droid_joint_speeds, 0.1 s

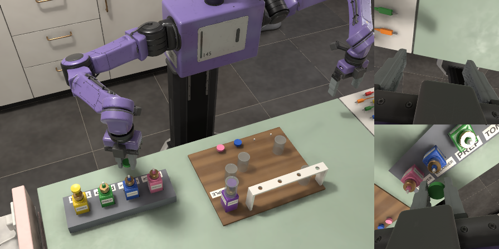R joints 99 78 97 90 -38 -134 96, 476 -485 1029, 0 1 -100, -56 -83 -1, 26. L joints 153 69 31 117 -42 -101 67, 432 339 981, 0 0 -100, 0 -100 0, 94. Torso joints 711. Base. Camera 1214 -629 1971, -62 28 -73, 41 91 0

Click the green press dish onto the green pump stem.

[-0.04, -0.07, -0.05, -0.54, -0.21, 0.10, -0.53, 1.00, 0.00, 0.00, 0.00, 0.00, 0.00, 0.00, 0.00, 0.00, 0.000, 0.000, 0.000, 0.00]
